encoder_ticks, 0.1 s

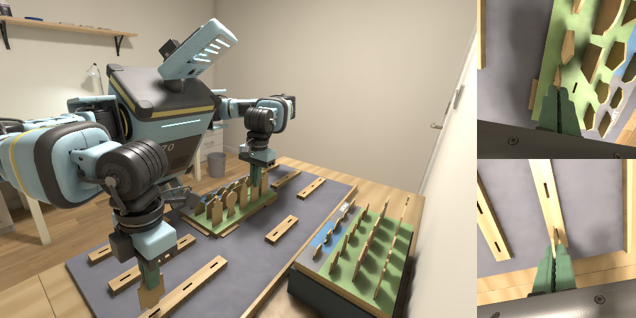R joints 130 52 -96 81 95 -92 -62, 585 -373 104, 0 0 -100, 100 1 0, 2. L joints 128 22 -91 100 97 -90 -11, 483 54 99, 0 0 -100, -100 -1 0, 2. Torso joints 354. Base. Camera 885 -500 444, -61 71 -36, 75 66 3
3525,2635,958,2966,3132,1000,1344,2,3501,2298,1010,3189,3146,1023,1921,2,354,0,0,2048

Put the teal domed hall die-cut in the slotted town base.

3563,2618,974,2986,3153,955,1385,0,3503,2298,1013,3187,3149,1020,1920,17,354,0,0,2048
